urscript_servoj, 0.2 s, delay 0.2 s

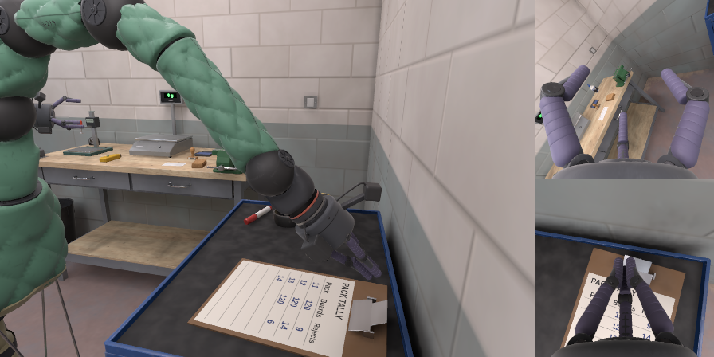R joints 93 16 41 61 100 13 41, 41 -908 89, 17 -68 -71, -78 -53 32, 6. L joints 19 12 32 112 100 63 -2, 533 97 280, 60 -80 -7, -78 -56 -27, 102. Torso joints 392. Camera -477 -855 391, 93 23 -28, 24 -97 0
servoj([1.6300, 0.2844, 0.7124, 1.0708, 1.7394, 0.2295, 0.7175]) # right
rq_move(240) # right
servoj([0.3258, 0.2031, 0.5531, 1.9470, 1.7514, 1.1054, -0.0320]) # left
rq_move(0) # left
set_torso([0.392])

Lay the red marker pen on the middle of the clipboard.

servoj([1.5333, 0.1568, 0.5728, 1.3983, 1.5961, 0.2564, 0.9304]) # right
rq_move(131) # right
servoj([0.3243, 0.2030, 0.5539, 1.9475, 1.7526, 1.1044, -0.0335]) # left
